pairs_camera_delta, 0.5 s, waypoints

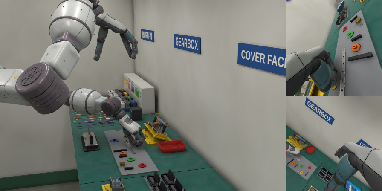R -112 -159 1408, 2 97 22, 94 -10 32, 119, tips 21 -14 152, 30 130 154, 6 130 155. L -26 262 1912, 33 86 40, -72 -5 69, 0, tips 24 -43 133, 28 -68 135, 9 -55 88. Base. Camera 691, -2 -98 -22

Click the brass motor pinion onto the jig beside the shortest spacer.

R: position x=+0 y=+0 z=+0 | L: position x=-32 y=-36 z=+11 rotation rx=-0.1 ry=-3.5 rz=-0.9 thumb thumb_x=+1 thumb_y=-7 thumb_z=-3 index index_x=+1 index_y=+6 index_z=-2 middle middle_x=+0 middle_y=+0 middle_z=-8 | base forward=+0 left=+0 turn_left=+0.0
